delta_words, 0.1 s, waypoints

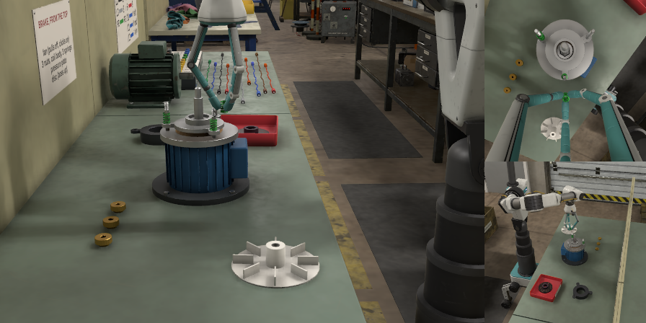R -36 269 1110, 0 100 -1, 100 0 2, 10, tips 0 -10 199, 11 6 199, -9 6 199. Base. Camera 466, 0 32 95, 100 1 0

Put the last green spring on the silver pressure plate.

R left 14 up 31 away 91 tipaway 0 close 10t500507498i489494496m510495496 B500501500
